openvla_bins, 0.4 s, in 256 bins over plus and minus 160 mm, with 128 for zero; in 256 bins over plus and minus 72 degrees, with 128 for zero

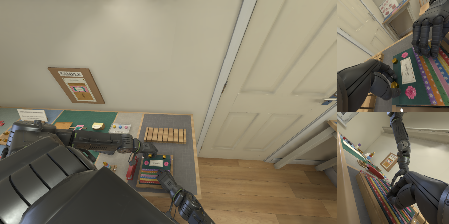R -52 332 652, -43 18 88, -51 -86 -7, 0, tips 8 35 102, 17 39 104, 3 42 107, -10 51 101, -23 40 92. L -99 248 718, 0 70 71, -92 27 -28, 22, tips 13 -22 105, 20 -57 105, 5 -56 105, -8 -34 55, -18 -33 50. Base. Head 33 46. Camera 739, 0 -69 -72

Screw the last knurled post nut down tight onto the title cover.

128 128 128 128 128 128 0 128 128 128 128 128 128 128 128 128 128 128 128 128 128 128 126 127 128 128 73 71 65 128 126 128 128 130 128 128 130 128 128 128 128 128 128 128 128 128 128 128 128
